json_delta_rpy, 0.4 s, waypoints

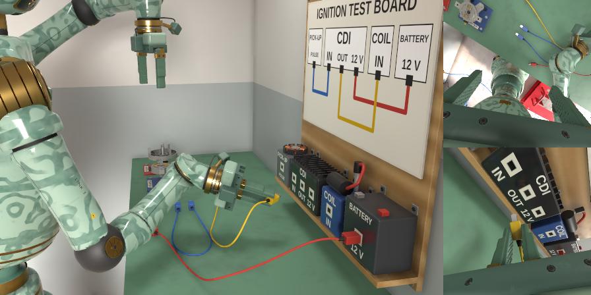R 580 -287 915, 75 -60 -28, 5 -36 93, 15. L 412 -2 1177, 0 0 -100, 0 -100 0, 110. Base. Camera 16 -1015 1291, 49 83 -26, 86 -51 -1

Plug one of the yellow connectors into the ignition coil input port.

{"right": {"position": {"x": 1.2, "y": -40.8, "z": 9.0}, "rotation": {"roll": -14.1, "pitch": -1.9, "yaw": -22.0}, "grip": 0.00}, "left": {"position": {"x": 0.1, "y": 0.0, "z": -0.1}}}
